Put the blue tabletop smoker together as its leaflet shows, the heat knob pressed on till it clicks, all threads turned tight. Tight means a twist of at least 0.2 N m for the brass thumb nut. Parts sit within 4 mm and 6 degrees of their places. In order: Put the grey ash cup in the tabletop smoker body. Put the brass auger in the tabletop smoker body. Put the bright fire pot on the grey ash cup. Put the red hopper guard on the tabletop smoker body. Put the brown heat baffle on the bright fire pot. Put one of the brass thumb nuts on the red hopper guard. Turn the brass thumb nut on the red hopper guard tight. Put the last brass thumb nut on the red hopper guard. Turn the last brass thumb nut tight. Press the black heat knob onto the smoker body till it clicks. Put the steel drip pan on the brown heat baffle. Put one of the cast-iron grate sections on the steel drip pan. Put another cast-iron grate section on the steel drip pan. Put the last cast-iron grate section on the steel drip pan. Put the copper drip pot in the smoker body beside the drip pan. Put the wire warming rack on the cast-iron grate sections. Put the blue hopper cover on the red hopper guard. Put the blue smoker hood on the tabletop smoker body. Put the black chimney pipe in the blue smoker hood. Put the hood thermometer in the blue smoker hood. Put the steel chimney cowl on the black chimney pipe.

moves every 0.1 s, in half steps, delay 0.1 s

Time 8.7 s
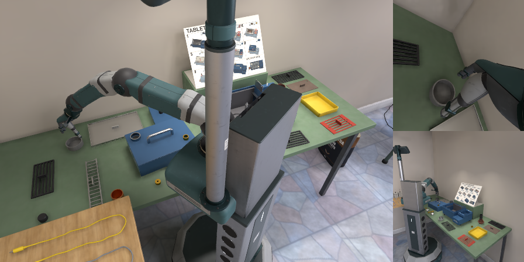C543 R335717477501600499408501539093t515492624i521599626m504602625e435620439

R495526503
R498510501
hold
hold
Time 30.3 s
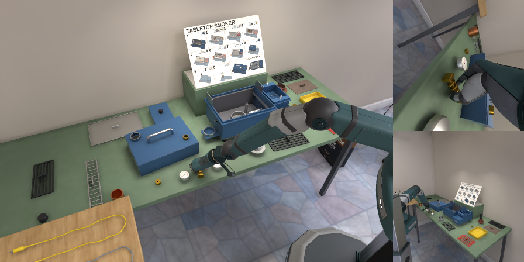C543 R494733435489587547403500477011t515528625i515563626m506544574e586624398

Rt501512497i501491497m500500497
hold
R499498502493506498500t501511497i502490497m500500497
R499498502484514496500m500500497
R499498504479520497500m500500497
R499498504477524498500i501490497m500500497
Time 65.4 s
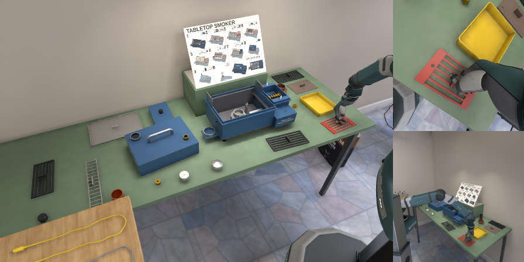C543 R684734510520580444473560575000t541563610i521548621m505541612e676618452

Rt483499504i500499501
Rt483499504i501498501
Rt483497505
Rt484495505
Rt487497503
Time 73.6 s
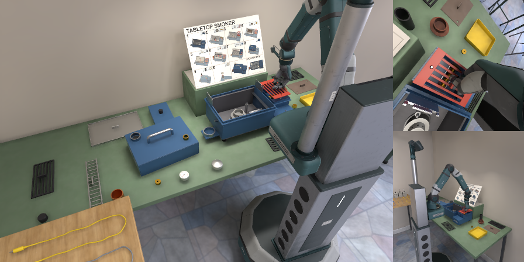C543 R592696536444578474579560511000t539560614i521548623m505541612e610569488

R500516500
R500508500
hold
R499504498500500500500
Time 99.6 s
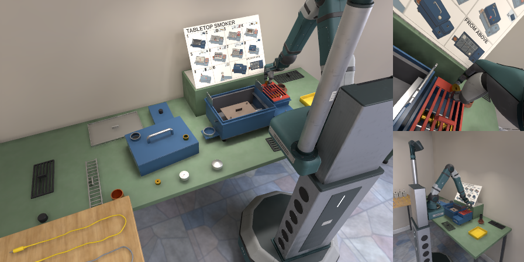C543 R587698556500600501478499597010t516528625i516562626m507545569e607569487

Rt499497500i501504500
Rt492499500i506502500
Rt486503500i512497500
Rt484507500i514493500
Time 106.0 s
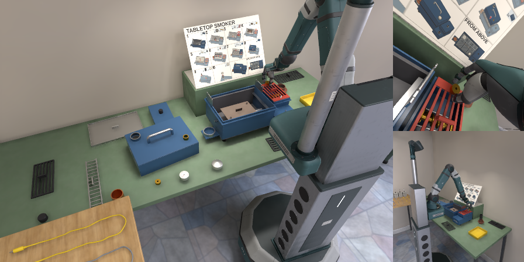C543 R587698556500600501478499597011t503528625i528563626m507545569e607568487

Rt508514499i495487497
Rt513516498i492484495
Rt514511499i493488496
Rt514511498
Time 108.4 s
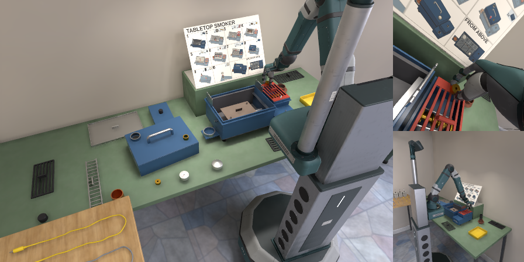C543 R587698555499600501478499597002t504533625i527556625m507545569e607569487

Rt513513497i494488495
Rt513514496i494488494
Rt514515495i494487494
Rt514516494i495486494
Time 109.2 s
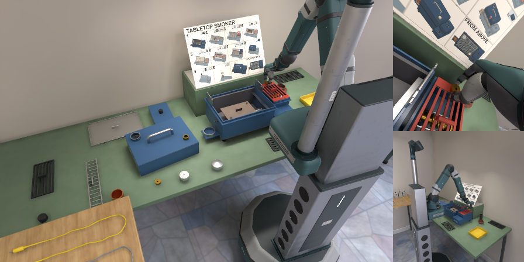C543 R587698556499600501478499597010t515528625i516562626m507545569e607569487

Rt502496500i499505500
Rt499497499i501504499
Rt493499500i507502500
Rt486503500i512497500
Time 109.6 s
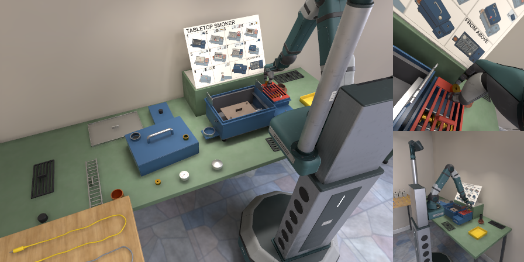C543 R587698556499600501478499597016t516525625i516567625m507545569e607569487

Rt484507500i514493500
Rt490508500i510492500
Rt500511499i501490498
Rt509515498i494486496
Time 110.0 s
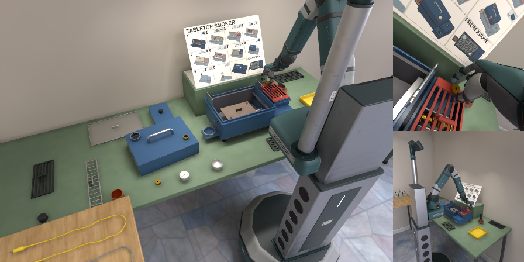C543 R587698556500600501478499597007t500531625i531560626m507545569e607569487

Rt513516497i492484494
Rt514510499i493488496
Rt514510498
Rt514511497i493488495
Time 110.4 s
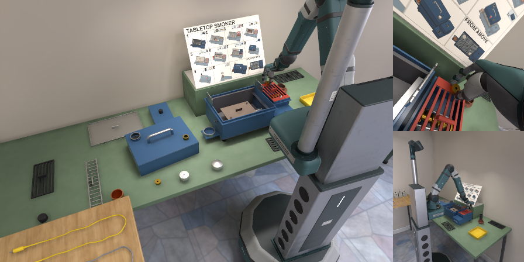C543 R587698556499600501478499597002t503533625i528557625m507545569e607569487

Rt514513496
Rt514514496i493487494
Rt515516495
hold
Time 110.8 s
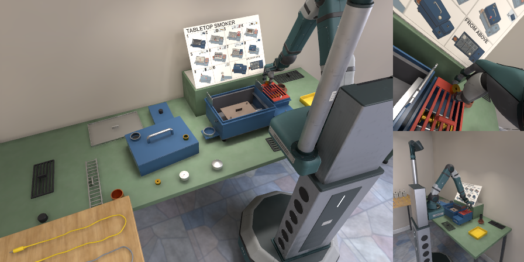C543 R587698556499600501478499597008t507530625i522560626m507545569e607569487

Rt512518494i497484494
Rt510519494
Rt504499500i497502500
Rt502496499i500504500
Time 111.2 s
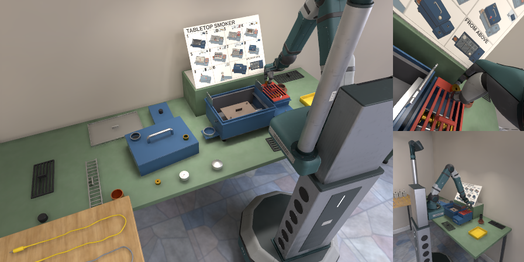C543 R587698556499600501478499597010t516528625i515562626m507545569e607569487

Rt500496499i500504499
Rt495498499i504502499
Rt488501500i510499500
Rt484505500i514495500
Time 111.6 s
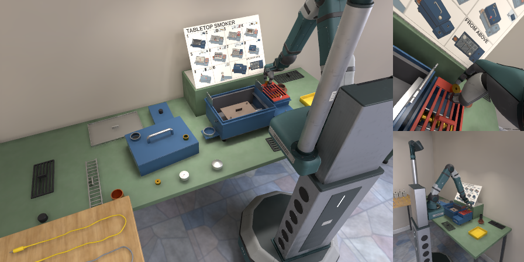C543 R587698556499600501478499597016t514525624i517566625m507545569e607569487

Rt487507500i513493500
Rt496510500i505491499
Rt506513499i496488497
Rt512516498i491484495
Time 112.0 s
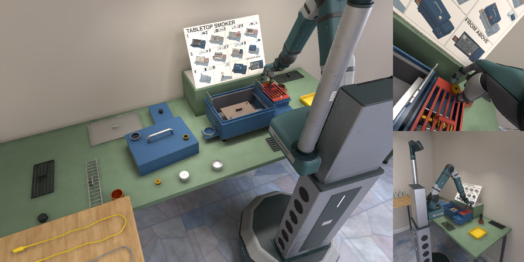C543 R587698556500600501478499597004t501532625i530558625m507545569e607569487

Rt515511499i493488496
hold
Rt514512498i494489496
Rt513513497i493488495
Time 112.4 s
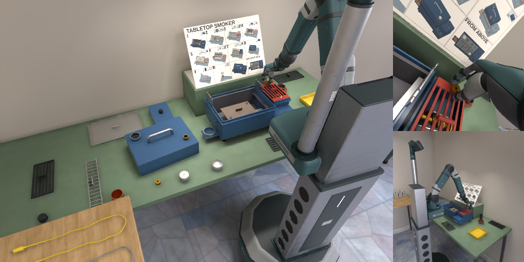C543 R587698555500600501478499597004t505531625i527557625m507545569e607568487

Rt513515495i493487494
hold
Rt512518494i496485494
Rt510519494i496485494
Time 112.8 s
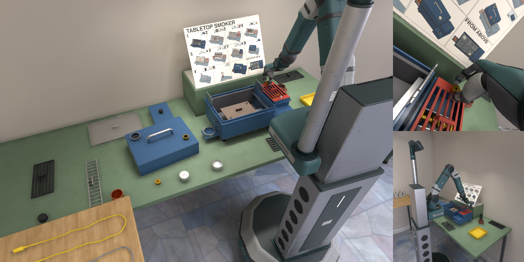C543 R587698556499600501478499597009t513528625i521561626m507545569e607569487

Ri497484494
Rt502500499i497501500
Rt499497499i499504500
Rt498496499i499505500
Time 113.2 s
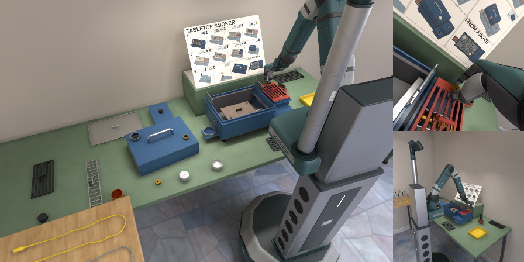C543 R587698556499600501478499597011t519528625i515563626m507545569e607569487

Rt495497500i502504500
Rt490499500i508501500
Rt485504500i513496500
Rt485507500i514493500
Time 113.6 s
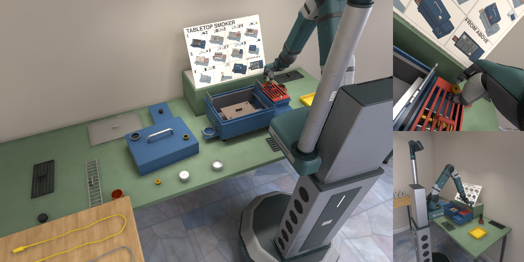C543 R587698556500600501478499597015t509525625i523566626m507545569e607569487

Rt491509499i508492499
Rt502512499i500489498
Rt510515498i493485495
Rt513516498i492484495
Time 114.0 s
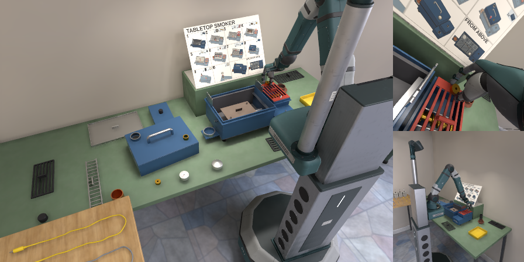C543 R587698555500600501478499597002t501534624i529556625m507545569e607569487

Rt514510499i493489496
Rt515510499
Rt515511498i493489495
Rt515513496i494488494
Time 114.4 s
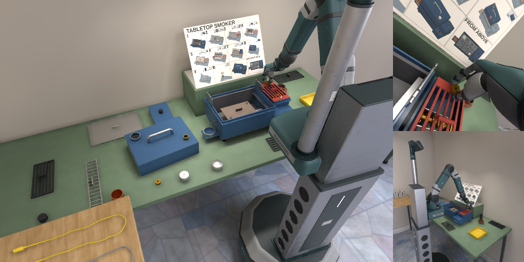C543 R587698556499600501478499597004t505532625i526557626m507545569e607568487

Rt514515495i494487494
Rt513516494i494486494
Rt512517494
Rt511518494
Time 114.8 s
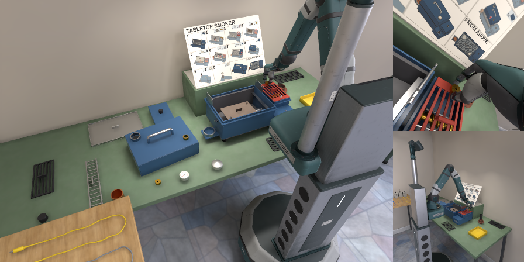C543 R587698556499600501478499597009t511529625i519561626m507545569e607569487

Ri500484494
Rt503499500i499503500
Rt502496500i499506500
Rt500496500
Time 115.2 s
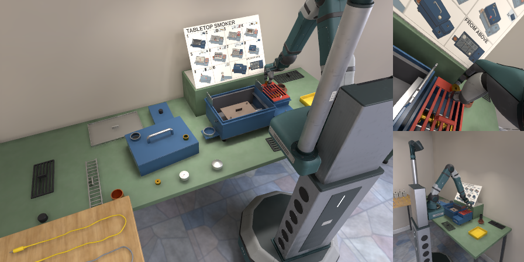C543 R587698556499600501478499597011t516528625i515563626m507545569e607569487

Rt494498500i505502500
Rt487502500i511498500
Rt484506500i515494500
Rt488508500i511493500
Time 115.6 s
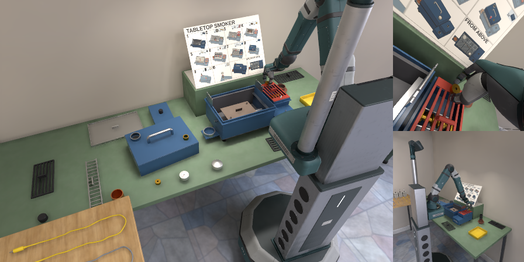C543 R587698556499600501478499597014t508526625i523566626m507545569e607569487

Rt497510499i503491499
Rt508514498i495486496
Rt513516497i492483494
Rt514510499i493488496
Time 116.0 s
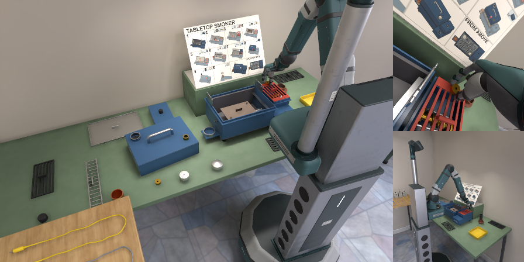C543 R587698555500600501478499597001t502534625i529556625m507545569e607569487

Rt514510499
Rt514511498i493489495
Rt514512496i494488494
R500502500t514514495i494487494
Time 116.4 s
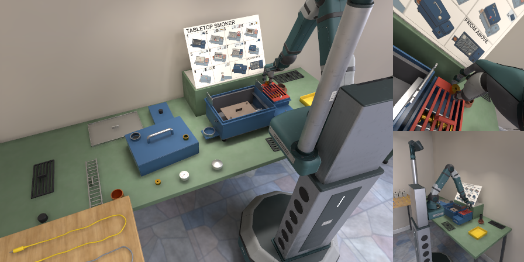C543 R587698556499600501478499597005t505532625i526558626m507545569e607569487

Rt514515495i494487494
Rt514517495
Rt513518494i496485494
hold
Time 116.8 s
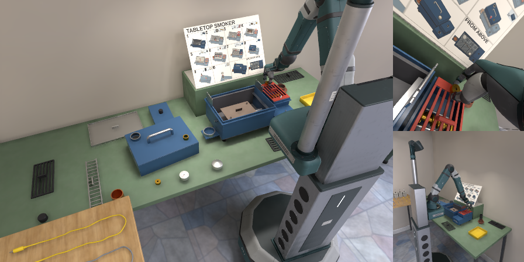C543 R587699556499600501478499597009t511529625i519561626m507545569e607569487

Rt505500499i497501500
Rt503497499i499504500
Rt501496500i499505500
Rt497497500i503503500
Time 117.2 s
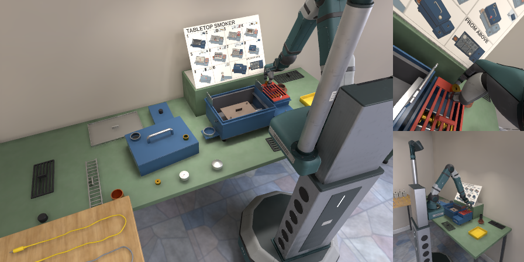C543 R587699556499600501478499597013t517526624i515565626m507545569e607569487

Rt490500500i509500500
Rt485505500i514495500
Rt485507500i513493500
Rt493509500i506492499
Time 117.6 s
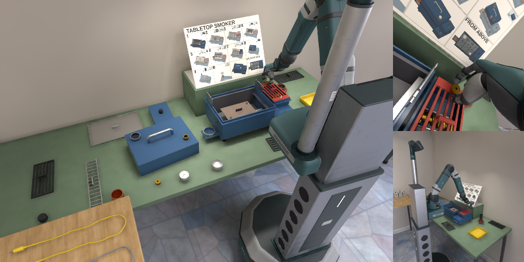C543 R587699556500600501478499597013t505527625i526564626m507545569e607569487

Rt504512499i498488497
Rt512516498i493484495
Rt515511499i493487496
hold
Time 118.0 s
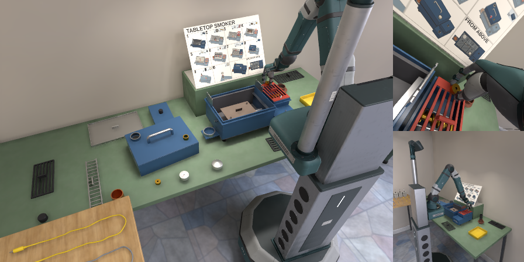C543 R587699555500600501478499597002t502534625i529556625m507545569e607569487

Rt514511498i493488495
Rt514512497i493488495
Rt514513496i493487494
Rt514515495i493487494
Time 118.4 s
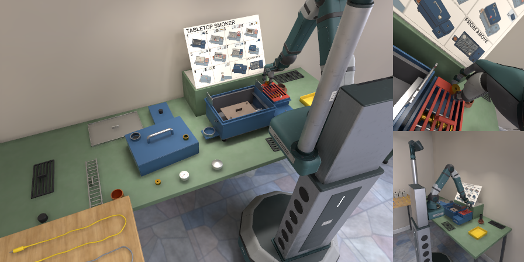C543 R587699556499600501478499597005t505531625i525558626m507545569e607569487

Rt514516495
Rt514518494i496485494
hold
Rt505500500i496501500
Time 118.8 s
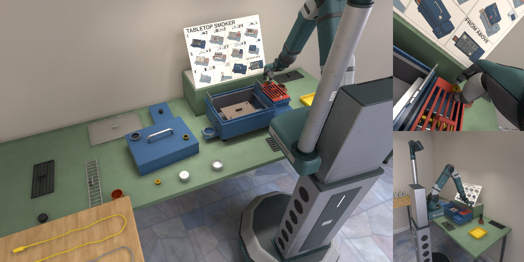C543 R587699556499600501478499597010t514528625i517562626m507545569e607569487

Rt503498500i497503500
Rt501496499i498504499
Rt499497499i501503499
Rt493499500i507501500
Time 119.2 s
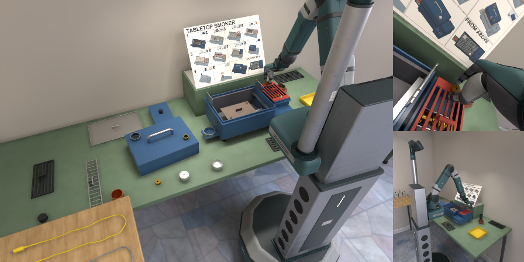C543 R587699556499600501478499597014t517526625i515566626m507545569e607569487

Rt487503500i513498500
Rt484507500i514494500
Rt490508500i510492500
Rt500511500i501489499
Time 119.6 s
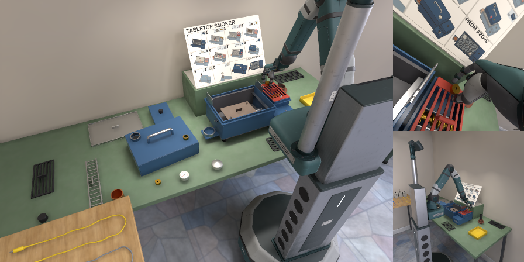C543 R587699556500600501478499597009t501530625i530562626m507545569e607569487

Rt509515498i494485496
Rt513516497i491484494
Rt514511498i493488495
Rt514511498
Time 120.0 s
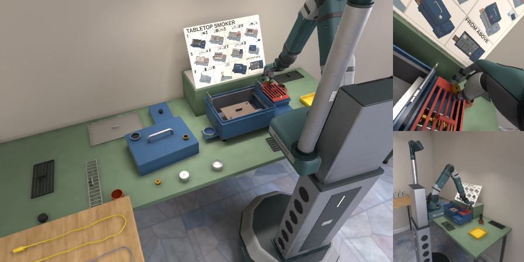C543 R587699555500600501478499597002t503534625i528556625m507545569e607569487

Rt514512497i493488495
Rt514513496i493488494
Rt513515495i493487494
Rt512517495i494486494
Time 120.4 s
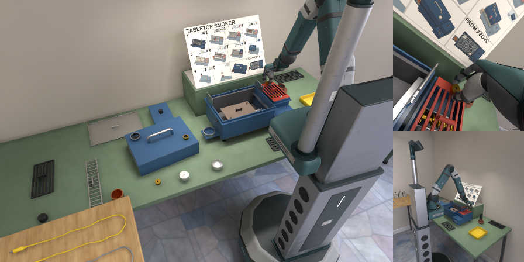C543 R587699555500600501478499597008t509529625i524559626m507545569e607569487

Rt511518494
Rt509519494i497484494
hold
Rt500499499i498502500
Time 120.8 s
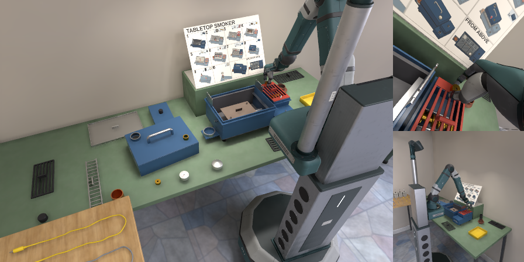C543 R587699556499600501478499597009t518529625i516562626m507545569e607569487

Rt498496499i499505500
Ri499505500
Rt493497500i504503500
Rt487501500i510499500
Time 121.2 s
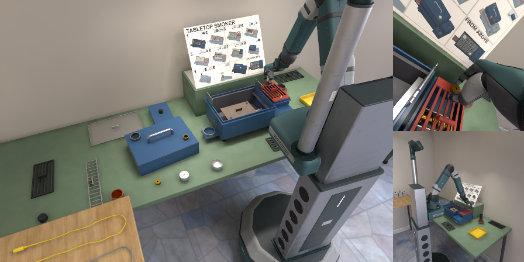C543 R587699556499600501478499597015t518525624i515566626m507545569e607569487

Rt484505500i515495500
Rt486508500i513493500
Rt496510500i505491499
Rt506513499i496487497
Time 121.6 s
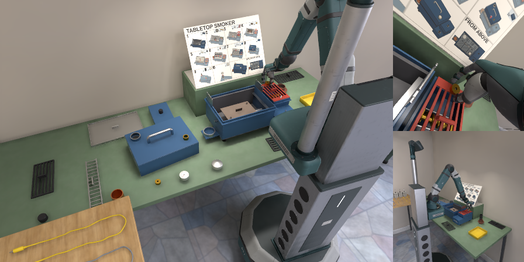C543 R587699556500600501478499597008t500530625i531561626m507545569e607569487

Rt512516498i491484495
Rt515511499i493488496
hold
Rt514511498i494489495
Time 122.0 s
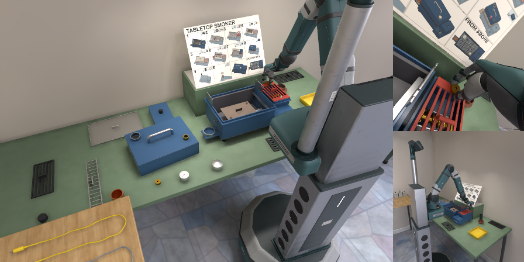C543 R587699556499600501478499597003t504533625i527557626m507545569e607569487

Rt514513496i494488494
Ri494488494
Rt513515495i494487494
Rt513516494
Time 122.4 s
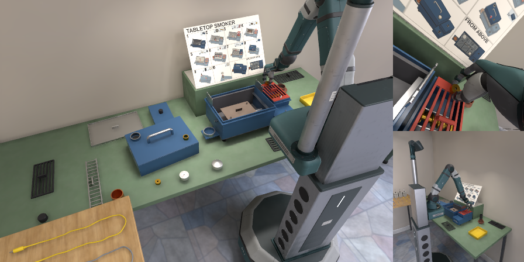C543 R587699556500600501478499597007t508530625i524559626m507545569e607569487

Rt512518494i496485494
hold
Rt504500500i497501500
Rt503497499i498504500
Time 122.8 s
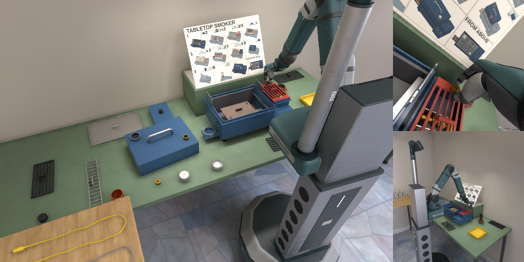C543 R587699556499600501478499597010t515528625i516562626m507545569e607569487

Rt502496499i498505500
Rt499497500i502504500
Rt491499500i508501500
Rt486504500i514497500
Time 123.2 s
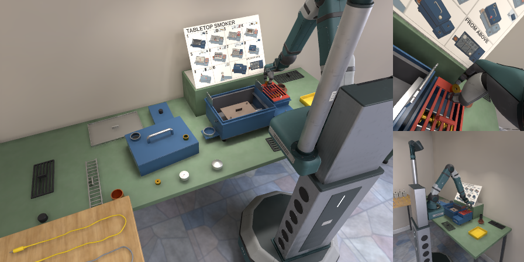C543 R587699556499600501478499597016t516524624i516567626m507545569e607569487

Rt485507500i514493500
Rt492509500i508492499
Rt502512500i499489498
Rt510515498i493485495
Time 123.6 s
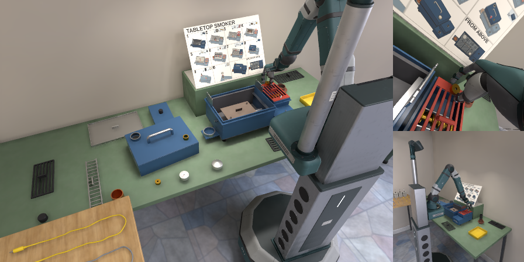C543 R587699556500600501478499597006t501531625i531560625m507545569e607569487

Rt512516497i491484495
Rt514510498i494489496
Rt514510498i494489496
Rt514511497i494489495
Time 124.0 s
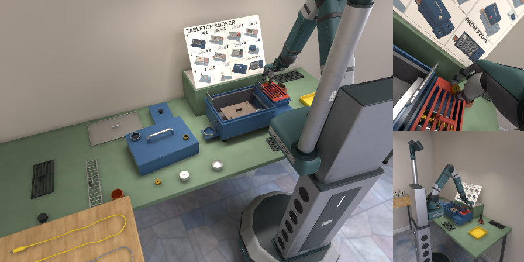C543 R587699555499600501478499597003t503533625i527557626m507545569e607569487

Rt514513496i494488494
Rt514515495i494487494
Rt514516495i495486494
Ri495485494
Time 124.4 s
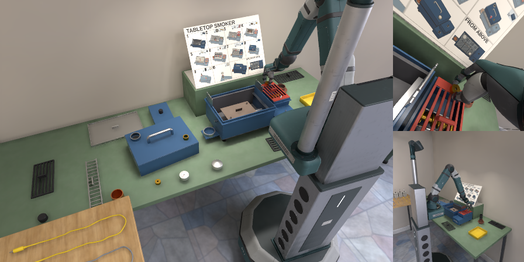C543 R587699556499600501478499597008t509529625i521560626m507545569e607569487

Rt511518494
hold
Rt503499499i499503500
Rt502496499i499505500
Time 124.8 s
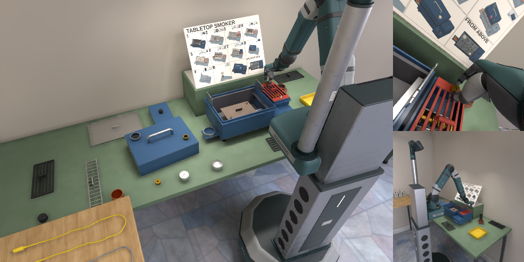C543 R587699556499600501478499597010t516528625i515562626m507545569e607569487

Rt500496500i500505500
Rt494498500i505502500
Rt488502500i512498500
Rt485506500i515494500
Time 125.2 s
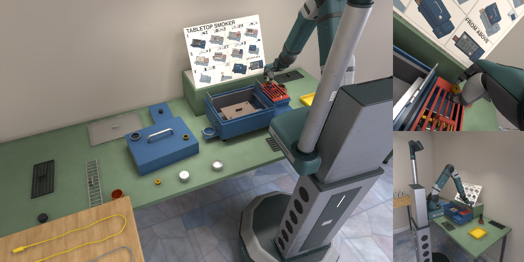C543 R587699556500600501478499597016t513524625i518566626m507545569e607569487

Rt488508500i511493500
Rt497510500i503491499
Rt507514499i495487497
Rt512516498i491484495
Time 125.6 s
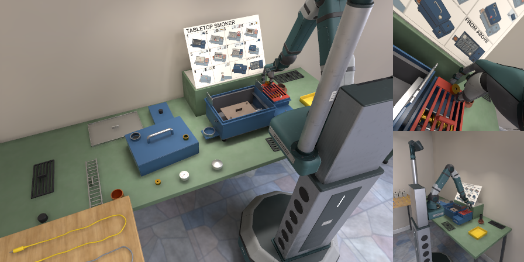C543 R587699556500600501478499597004t501533625i530558625m507545569e607569487

Rt514511499i493488496
Rt514511498
Ri494488495
Rt514513496i494488494
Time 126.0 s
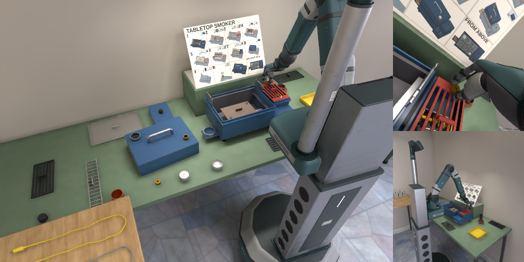C543 R587699556499600501478499597004t504532625i527557626m507545569e607569487

Rt514514496i493487494
Rt514516495
Rt514517495i495485494
Rt512518494
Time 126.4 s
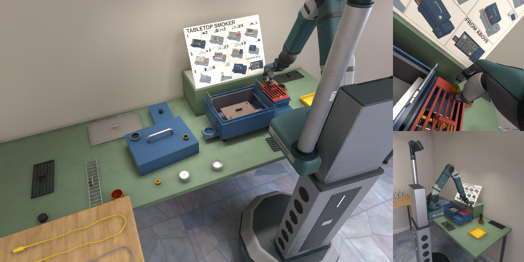C543 R587699556499600501478499597009t509529625i520561626m507545569e607569487

Rt511519494
Rt504500499i498501500
Rt503497499i499504500
Rt501496499i499505499
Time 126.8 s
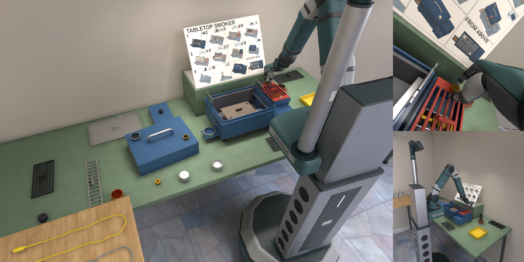C543 R587699556499600501478499597012t516527625i515563626m507545569e607569487

Rt497497500i503503500
Rt490500500i509500500
Rt485505500i514496500
Rt485508500i513493500
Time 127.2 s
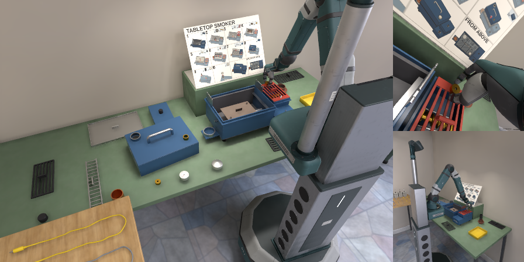C543 R587699556500600501478499597016t511525625i521567626m507545569e607569487

Rt493509500i506491499
Rt504512499i498488497
Rt511516498i492484495
Rt515511499
